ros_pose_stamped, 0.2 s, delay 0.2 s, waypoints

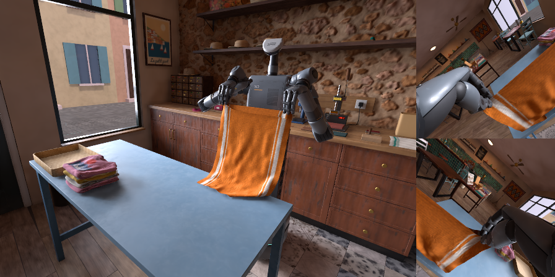R 513 -58 408, 32 2 -95, 94 10 32, 0, tips 15 42 124, 24 56 125, 6 55 126, -13 49 121. L 506 265 403, 32 -2 -95, -94 10 -32, 0, tips 16 -36 124, 24 -50 125, 6 -50 126, -13 -48 121. Base. Camera 1484 564 562, -76 -58 -30, -61 79 2
right_pose: {position: {x: 0.5129, y: -0.0584, z: 0.4083}, orientation: {x: 0.662, y: 0.731, z: 0.116, w: 0.116}}
right_gripper: {position: 0.0000}
right_thumb: {thumb_x: 0.0145, thumb_y: 0.0421, thumb_z: 0.1237}
right_index: {index_x: 0.0243, index_y: 0.0556, index_z: 0.1247}
right_middle: {middle_x: 0.0056, middle_y: 0.0552, middle_z: 0.1256}
right_ring: {ring_x: -0.0127, ring_y: 0.0485, ring_z: 0.1215}
left_pose: {position: {x: 0.5064, y: 0.2646, z: 0.4028}, orientation: {x: -0.660, y: 0.733, z: -0.116, w: 0.114}}
left_gripper: {position: 0.0000}
left_thumb: {thumb_x: 0.0155, thumb_y: -0.0358, thumb_z: 0.1243}
left_index: {index_x: 0.0237, index_y: -0.0502, index_z: 0.1248}
left_middle: {middle_x: 0.0056, middle_y: -0.0500, middle_z: 0.1260}
left_ring: {ring_x: -0.0126, ring_y: -0.0479, ring_z: 0.1212}
base: {forward: 0.0000, left: 0.0000, turn_left: 0.000}

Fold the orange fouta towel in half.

right_pose: {position: {x: 0.5162, y: -0.0598, z: 0.4056}, orientation: {x: 0.668, y: 0.727, z: 0.112, w: 0.115}}
right_gripper: {position: 0.0005}
right_thumb: {thumb_x: 0.0219, thumb_y: 0.0775, thumb_z: 0.1055}
right_index: {index_x: 0.0225, index_y: 0.0367, index_z: 0.1160}
right_middle: {middle_x: 0.0056, middle_y: 0.0418, middle_z: 0.1192}
right_ring: {ring_x: -0.0129, ring_y: 0.0487, ring_z: 0.1213}
left_pose: {position: {x: 0.5102, y: 0.2673, z: 0.4015}, orientation: {x: -0.661, y: 0.735, z: -0.108, w: 0.107}}
left_thumb: {thumb_x: 0.0215, thumb_y: -0.0733, thumb_z: 0.1059}
left_index: {index_x: 0.0217, index_y: -0.0277, index_z: 0.1137}
left_middle: {middle_x: 0.0056, middle_y: -0.0368, middle_z: 0.1186}
left_ring: {ring_x: -0.0131, ring_y: -0.0478, ring_z: 0.1212}
base: {forward: -0.0613, left: 0.0000, turn_left: -0.001}
